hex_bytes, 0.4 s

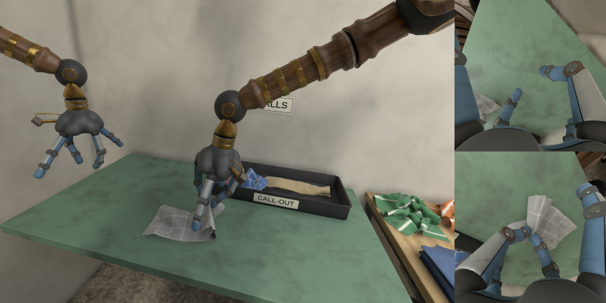R -27 379 567, -15 99 3, -96 -15 25, 0, tips 0 -9 180, 115 0 177, 0 11 180, -116 0 177. L -457 337 702, 0 100 0, -93 0 36, 55, tips 0 37 179, 146 0 157, 0 -37 179, -146 0 157. Base. Camera 485, 2 36 93, 100 -6 0

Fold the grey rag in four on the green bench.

80D93E8FF6257F97F9FFF800800800800800800800800800800800800800800800800800800B84800800800800800800800800800800800800800800800
